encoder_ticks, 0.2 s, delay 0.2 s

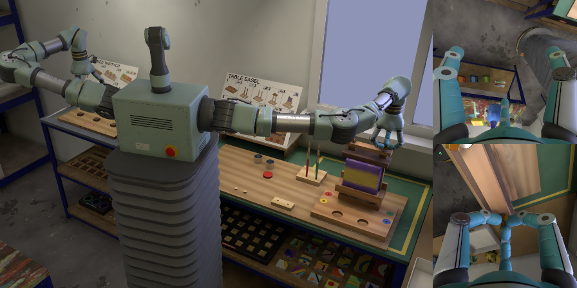R joints 55 84 -37 58 -149 129 170, 327 -737 318, 0 0 -100, 41 -91 0, 11, tips 0 -15 132, 9 6 131, -11 9 132. L joints 38 113 -19 126 -102 117 -75, 243 459 441, 0 0 -100, 48 -88 0, 142, tips 0 82 147, 71 -41 147, -71 -41 147. Torso joints 468. Base. Camera -1136 -600 1131, 81 29 -50, 32 -95 -3
2672,3001,1625,2704,348,3519,3982,11,0,-15,132,9,6,131,-11,9,132,2475,3335,1835,3478,885,3383,1194,142,0,82,147,71,-41,147,-71,-41,147,468,0,0,2048

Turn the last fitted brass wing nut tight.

2692,3004,1602,2705,357,3514,3778,38,0,-28,133,23,14,132,-24,14,132,2474,3334,1836,3477,885,3383,1194,142,0,82,147,71,-41,147,-71,-41,147,468,0,0,2048
